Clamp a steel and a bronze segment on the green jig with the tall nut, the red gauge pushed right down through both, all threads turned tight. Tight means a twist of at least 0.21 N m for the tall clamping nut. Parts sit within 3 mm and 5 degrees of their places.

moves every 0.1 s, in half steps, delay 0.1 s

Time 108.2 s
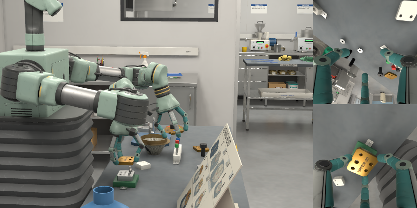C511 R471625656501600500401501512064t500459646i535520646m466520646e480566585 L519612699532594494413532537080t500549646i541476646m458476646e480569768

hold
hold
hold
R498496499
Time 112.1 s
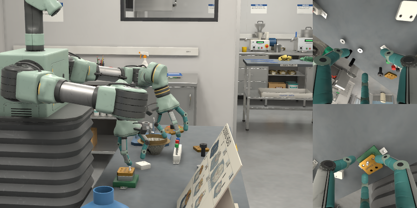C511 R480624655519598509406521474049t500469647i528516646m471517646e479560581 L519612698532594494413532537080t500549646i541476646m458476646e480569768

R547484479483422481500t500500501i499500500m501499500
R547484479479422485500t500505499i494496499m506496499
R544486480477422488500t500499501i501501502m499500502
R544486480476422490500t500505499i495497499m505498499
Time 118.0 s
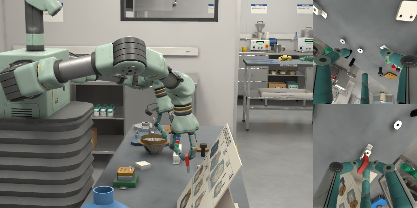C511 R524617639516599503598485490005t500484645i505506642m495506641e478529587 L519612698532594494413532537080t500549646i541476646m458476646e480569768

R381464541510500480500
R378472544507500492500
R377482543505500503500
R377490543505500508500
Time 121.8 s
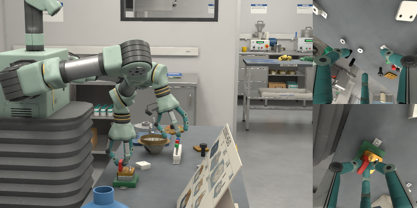C511 R470631659500600500599500489005t500485644i505507642m495507641e482532603 L519612698532594494413532537080t500549646i541476646m458476646e480569768

hold
Rt500514493i486490490m513490490
R498502499t500501500i499500500m501500500
Rt500499500i501501500m499501500
Rt500497500i502501500m498501500
Rt500497499i503501499m498501499
Rt500493500i508503501m492503501
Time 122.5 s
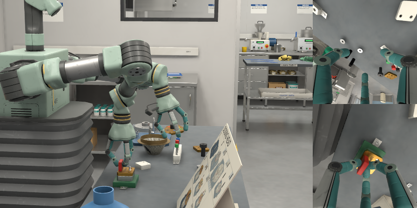C511 R470631660500600500599500489011t500482645i507508643m493508642e482532603 L519612698532594494413532537080t500549646i541476646m458476646e480569768

Rt500492501i511504503m489504503
Rt500496502i510503504m489503504
Ri507502502m492502503
R498486499t500500501i505501502m495501502 L507500511503506499500t500492500i493504500m507504500
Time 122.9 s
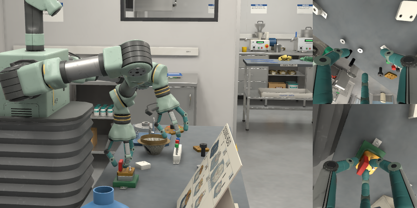C511 R470631660500600500599500489029t500474646i517512645m483512645e482532603 L519612698532594494413532537080t500549646i541476646m458476646e480569768

R498466499i503501501m497501501 L524504535509516501500t500488500i490506500m511506500
R501442487501500498500 L539508563515530502500t500488500i490506500m510506500
R508428463502500492500 L552510584522546502500t500489500i490506500m510506500
R516426430502500492500m499500500e463432418 L557510592526558499500t500495499i493503499m506504499
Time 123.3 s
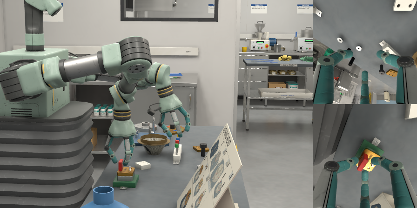C511 R470626659500600500599500489035t500474647i522513647m479513646e481528602 L522613704531595496416530546060t500538646i533481646m467481646e478570770

R522434404501500494500 L560508591530566497500t500498500i498501500m502501500
R527446384 L558508586530568497500t500496499i496502499m504502499
R528460375 L557510585530568497500t500488497i486508495m514508495
R530470371497500501500 L556516586529566498500t500499500i498501500m502501500
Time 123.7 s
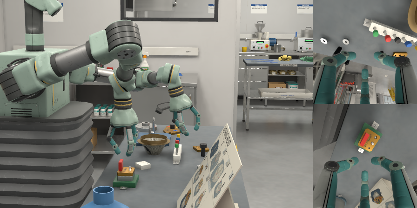C511 R474614645504600502599496489035t500474647i522513647m478513646e473517585 L533615721531595500440519578047t500531646i527484646m473484646e473573775

R530476371497500498500 L555524588527564502500t500493498i490506497m510505497e490526501
R532482372497500493500e431512385 L551530579523554504500t500505502i506496503m494496503
R530488371497500489500e426538377 L541536564519542504500
R530498371496500484500e425556383 L527530541511526502500
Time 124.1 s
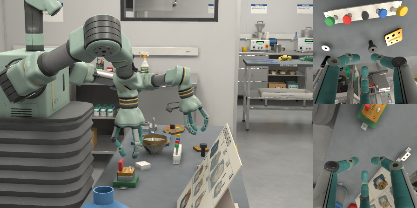C511 R480610621505600501599495489035t500474647i522513647m478513646e461514563 L544620737530595503475505597030t500525645i519489644m481489644e471576777

R528504375492500482500e426556401 L512516519
R525508391492500482500e435554422 L501502505503504499500
R519512413491502483500e450550443 Li501500500
R513510443494502487500e467540462
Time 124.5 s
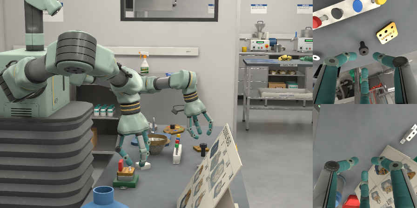C511 R486610599515599498598485490035t500474647i522513647m478513646e447524543 L547624742529596504486500599043t500530646i525485647m474485647e471578776

R506506471
hold
hold
hold
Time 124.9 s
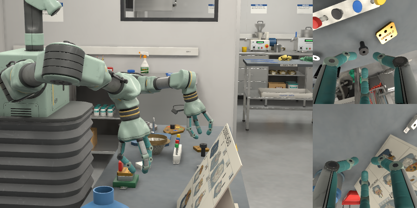C511 R488612591521598496597479490035t500474647i522513647m478513646e442529537 L547624742529595505487499599044t500530646i526485647m474485647e471578776

hold
hold
hold
L498494499
hold
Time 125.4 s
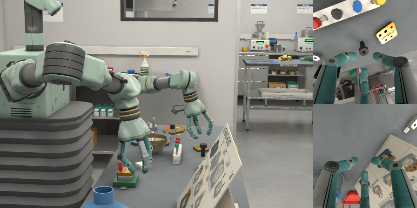C511 R488612591521598495597479490035t500474647i522513647m478513646e442529538 L547624742529596505487499599044t500530646i526485647m474485647e471578776

hold
hold
L503508499498500511500
L507516500497500521500
L512524500494500529500
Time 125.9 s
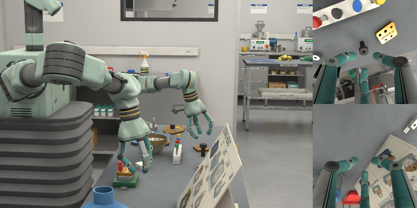C511 R488612592521598495597479490035t500474647i522513647m478513646e442529538 L547624742528596505487499599044t500530646i526485647m474485647e471578776

L512524500495500532500
L509524501495500532500
L505522499496500530500
L500524500498500520500
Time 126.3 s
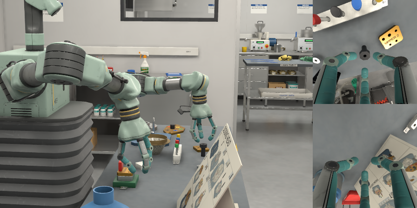C511 R488612591521598495597479490035t500474647i522513647m478513646e442529538 L550629742509600501487500599044t500530646i526485647m474485647e478577767

L498526499
L497526501t500496499i494503498m506504498
L497520501t500497500i497502500m503502500
L497512501t500496500i497502500m503502500
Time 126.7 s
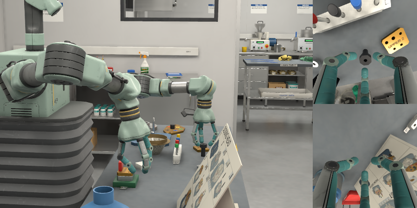C511 R488612591521598495597479490035t500474647i522513647m478513646e442529538 L550634742500600500487500599041t500529646i525486646m475486646e481577761

L496508500t500497501i498501501m502501501
Lt500496500i497502500m503502500
Lt500495500i496502500m504502500
Lt500495500i496502500m504502500
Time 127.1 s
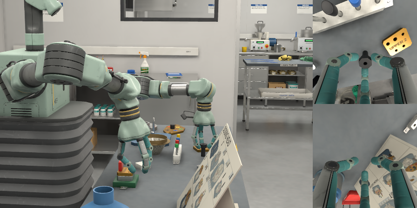C511 R488612591521598495597479490035t500474647i522513647m478513646e442529538 L550637742500600500487500599033t500524647i521488646m479488646e481579761

Lt500495500i496502500m504502500
Lt500496498i496503498m505503498
Lt500489494i486508492m515509492
L498498499t500481490i477514485m524514485
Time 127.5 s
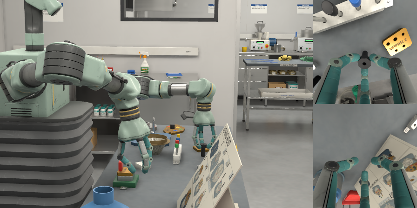C511 R488612591521598495597479490035t500474647i522513647m478513646e442529538 L550637742500600500487500599027t500521647i519489647m481489647e481579761

Lt500480489i475514484m526515483
Lt500481490
L496492500t500483492i478511488m522514486
L493476496499500497500t500488495i483508492m518512490
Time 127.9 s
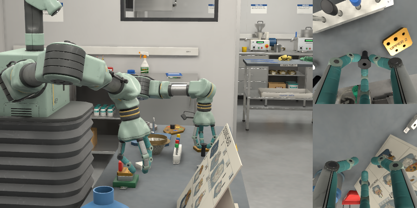C511 R488612591521598495597479490035t500474647i522513647m478513646e442529538 L550637742500600500487500599024t500519645i518491645m482489646e481579761

L489458491501498494500
L477440477501492487500t500487494
L461434460501484479500m518511490
L443436443497474470500
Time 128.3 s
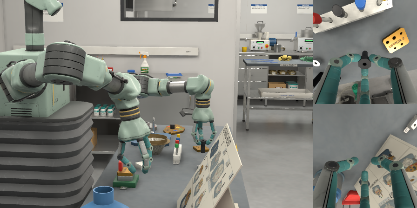C511 R488612591520598495597479490035t500474647i522513647m478513646e442529538 L549631740504600501485500599024t500520646i518491646m482489646e480577764

L430444430495468465500t500484492i479509488m521513487
L417450416491460469500t500482491i477511487m524515485
L410456405485452477500t500481490i475512485m525516483
L407462398479446488500
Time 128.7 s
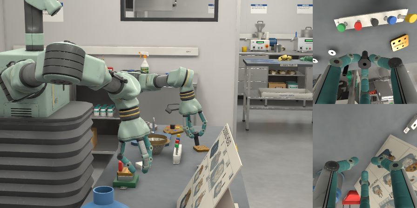C511 R488612592521598495597479490035t500474647i522513647m478513646e442529538 L538621729524597501468506594024t500520646i517490645m482490646e473575775

L408468397476442497500
L408472397475440504500
L408476397474438508500
L405482397474438508500e540474452
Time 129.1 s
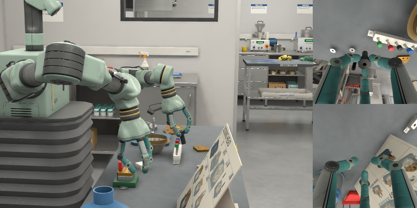C511 R488612591521598495597479490035t500474647i522513647m478513646e442529538 L522615710529596498438520576024t500519646i517490645m482490646e475571774

L405486397474438508500e543480439
L405490397477438512500
L408494397478440517500
L406498396482442522500
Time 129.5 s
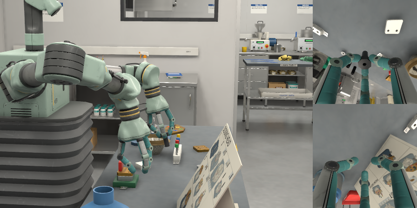C511 R488612591521598495597479490035t500474647i522513647m478513646e442529538 L505613691526596494414526544024t500519646i517491645m482490646e483566764

L406504396486444524500
L406510396495448525500e543476377
L412516401505454526500e536478368
L423520415511464525500i476511486m526515483e525484371
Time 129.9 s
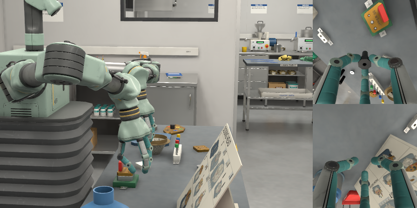C511 R488612591521598495597479490035t500474647i522513647m478513646e442529538 L488614672515599492402516509024t500519646i517491645m482490646e492559745

L440520432514474520500e515492393
L460516458509484512500e506504431
Le502500466
hold
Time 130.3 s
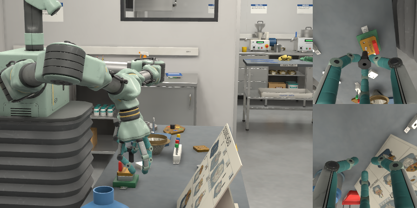C511 R488612591521598496597479489035t500474647i522513647m478513646e442529538 L477617658503600502400503491024t500519645i517490645m482490646e495556724

hold
hold
hold
L497498501
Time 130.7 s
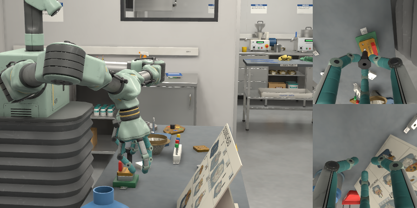C511 R488612591521598495597479490035t500474647i522513647m478513646e442529538 L476618658503600502401503490024t500519645i517490645m482490646e495556724

hold
L498500503
L498500503
hold
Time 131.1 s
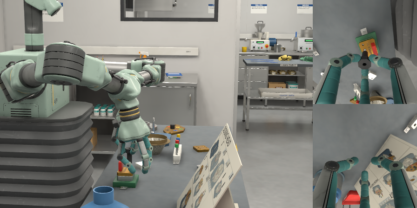C511 R488612591521598496597479489035t500474647i522513647m478513646e442529538 L476618658502600502401503490024t500519645i517490645m482490646e495556724

hold
L498502503
L498506503
L500512504
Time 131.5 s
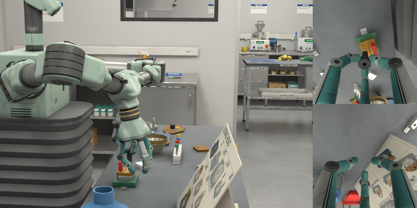C511 R488612591521598496597479490035t500474647i522513647m478513646e442529538 L476619658502600502401503490024t500519645i517490645m482490646e495556724

L499514502
L499516502i475510486
L496514502
L498512503
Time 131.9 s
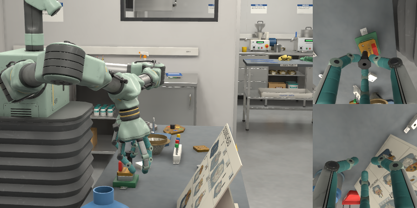C511 R488612591521598496597479490035t500474647i522513647m478513646e442529538 L476622658502600502401503490024t500519645i517490645m482490646e495559724

L498510503
L499506502
hold
hold
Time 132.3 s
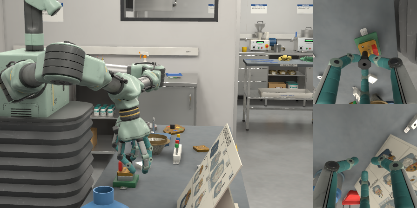C511 R488612591521598496597479490035t500474647i522513647m478513646e442529538 L476623658502600502401503490024t500519645i517490645m482490646e495561724

L498500503500544500500e497526505
L498500503500588500500
L497500505500622500500e491556511
L499500506500628500500
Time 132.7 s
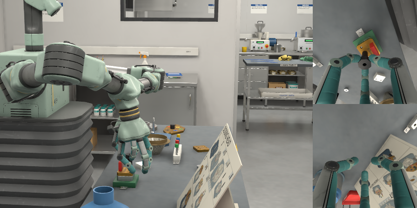C511 R488612591521598496597479490035t500474647i522513647m478513646e442529538 L476623658503600501403503522024t500519645i516489645m481490646e495564724

L500500504500630500500e488560512
L500500504500628500500
L500498504498628499500e484560507
L501498503498628499500
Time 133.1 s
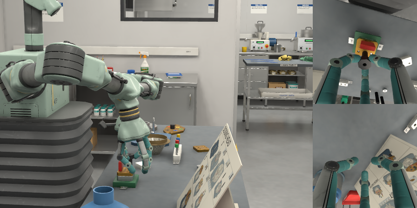C511 R488612591521598496597479490035t500474647i522513647m478513646e442529538 L476623659502600499448502585024t500519645i516489645m481490646e493573726

L501500503498630499500e483556501
L501500503501628498500t499482491i477511486m527514482e483552497
L502500501501628498500
L502498501500628500500
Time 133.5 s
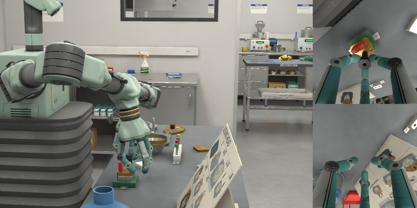C511 R488612591521598496597479490035t500474647i522513647m478513646e442529538 L476624659501600497525503597024t500519645i516489645m481490646e490582727

L502500501500628500500e492520498
L502500501498628499500e497508498
L500498500498628499500e501498498
L500498500498630499500e500500496
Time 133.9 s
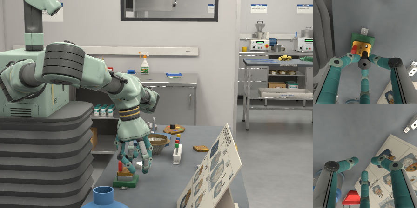C511 R488612591521598496597479490035t500474647i522513647m478513646e442529538 L476624659498600497587503549024t500519645i517490645m482490646e489586726

L501498498500630500500e502496492
L499500497501628498500e503496490
L498500499498628499500e503492490
L498498499498628499500
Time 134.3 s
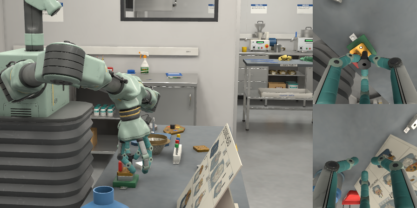C511 R488612591521598496597479490035t500474647i522513647m478513646e442529538 L477624659497600500596503472024t500519645i517490645m482489646e489585725

L498498499500628500500e502496492
L497500498500628500500e502494492
L496498500500628500500e504490493
L496500500498628499500e502494497
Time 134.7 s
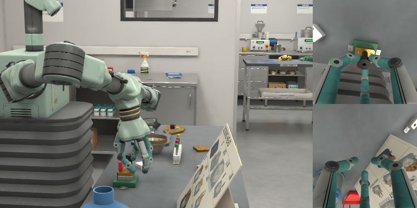C511 R488612591521598496597479490035t500474647i522513647m478513646e442529538 L477624658497600502547503412024t500519645i517489645m482489646e490584723

L495500501498628499500e500498496
L495498501500628500500e499502497
L495500501500630500500e498508496
L496500502500630500500
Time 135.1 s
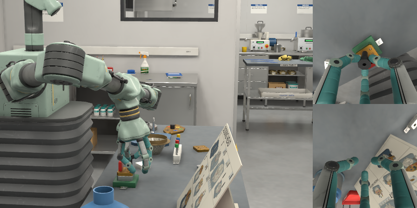C511 R488612591521598496597479490035t500474647i522513647m478513646e442529538 L476624658500600504469503405024t500519645i516489645m482489646e490582722

L495500504499628502500
L495498504500620500500
L498500503500584500500
L498500503500542500500t499483492i477512487m528514482
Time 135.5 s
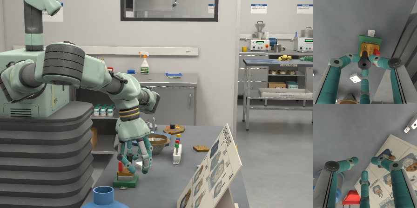C511 R488612591521598496597479490035t500474647i522513647m478513646e442529538 L476624658502600503411503454024t500519645i516489645m481489646e489586722

Lt499483492
Lt499483492
Lt499483491m528515481
Lt499487494i482509491m522511487
L499500502500494500500t500495498i494503497m508504496
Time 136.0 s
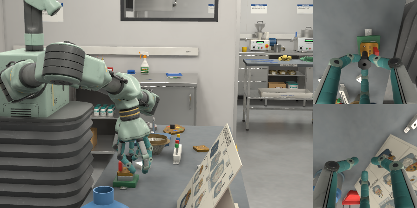C511 R488612591521598496597479490035t500474647i522513647m478513646e442529538 L476624658502600503407503463024t500519645i517490645m482489646e488587721

L499500502500488500500t500501500i501500500m499500500
L499500502500472500500t500502500i501499500m498499500e500502500
L498500503500454500500t500503500i502498500m498499500
L498498503499422497500t500504500i503498500m497498500
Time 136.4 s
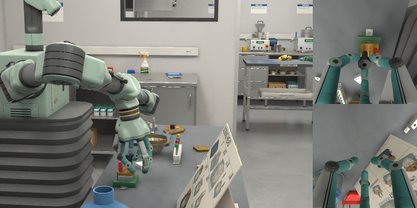C511 R488612591521598496597479490035t500474647i522513647m478513646e442529538 L476624658502600503411503454029t500521646i519489646m480488646e489587721

L498496503498396496500t500506500i505497500m496498500e511470509
L499496502496378495500t500505501i505497501
L498496503495374497500i503498501
L499496502497372498500e511460509
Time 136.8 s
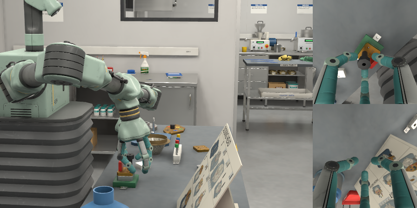C511 R488612591521598496597479490035t500474647i522513647m478513646e442529538 L476624658502600503456503410040t500527646i524486646m476486646e490582723

L499496502497372498500t500501500
L499498502497372498500
L498498503498374496500e510460506
L496498502498374499500
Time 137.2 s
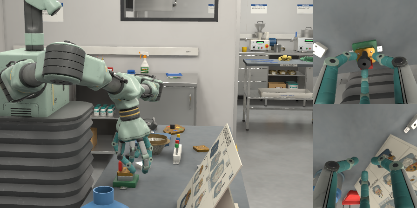C511 R488612591521598496597479490035t500474647i522513647m478513646e442529538 L476624658502600502534501406041t500529647i525486647m475486646e493574724

L496496502498372499500
L499496502498372499500e507462504
L501496503497372498500
L498498503498372499500
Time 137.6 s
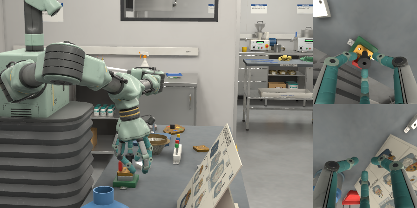C511 R488612591521598496597479490035t500474647i522513647m478513646e442529538 L476624658501600502591500458041t500529647i525486647m475486646e494566724

L498498503498372499500
L499498502498374499500e504462498
L499496502498374499500
L499496502498374499500e502468501
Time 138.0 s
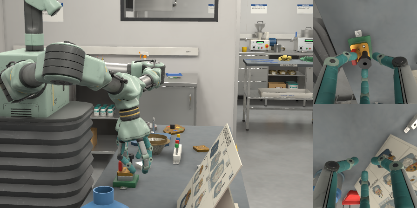C511 R488612591521598496597479490035t500474647i522513647m478513646e442529538 L476624658501600501593499536041t500529647i525486647m475486646e495558724

L498494503498372499500
L497496501498372499500
L496500502498372499500e500466493
L499498502498372499500
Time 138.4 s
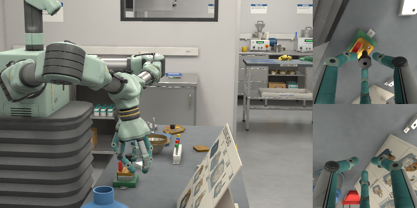C511 R488612591521598496597479490035t500474647i522513647m478513646e442529538 L476624658501600501540499592041t500529647i525486647m475486646e495551724

L498498503498372499500
L499496502498372499500e498468492
L498498503500374500500
L498498503499374502500
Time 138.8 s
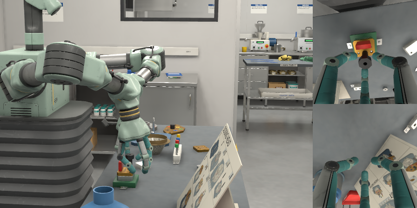C511 R488612591521598496597479489035t500474647i522513647m478513646e442529538 L476624658501600501462500592041t500529647i525486647m475486646e495544722

L498498503497372501500
L497496501498372499500
L497496501500378500500t500496500i497502500m503502500e494470490
L499496502500412500500t500495500i496503500
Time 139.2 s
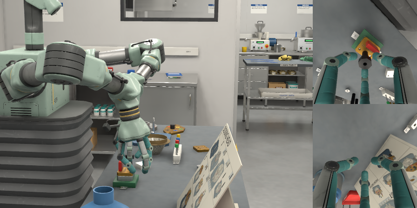C511 R488612591521598496597479490035t500474647i522513647m478513646e442529538 L476624658500600500407500538041t500529647i525486647m476486646e494537720

L498498503500450500500t500495500i496503500m503502500
Lt500495500i496502500m503502500
L498498503500498500500t500495500i496502500m503502500
L498498503500508500500t500495500i496502500m503502500
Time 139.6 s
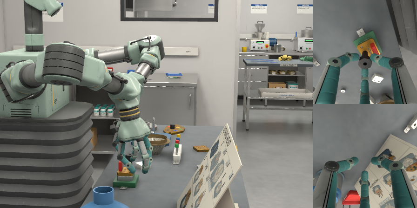C511 R488612591521598496597479490035t500474647i522513647m478513646e442529538 L476623659500600501400500507030t500522647i520489647m479488646e494534719

L499498502500520500500t500501500i498501500m504502500
L499498502500556500500t500492496i490506495m509505496
L499500502500596500500t500484492i481512489m518510490
L498498503497624501500t500477488i475516483m525514484
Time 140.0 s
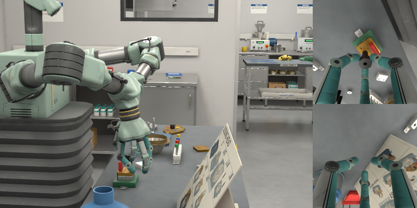C511 R488612591521598496597479490035t500474647i522513647m478513646e442529538 L476624658500600501404500528026t500521646i517489646m482490646e494535719

L498498503498632499500e507546520
L498498503498634499500m523513485
L499496502500634500500m522514486
L499496502500634500500i477516484e503546511
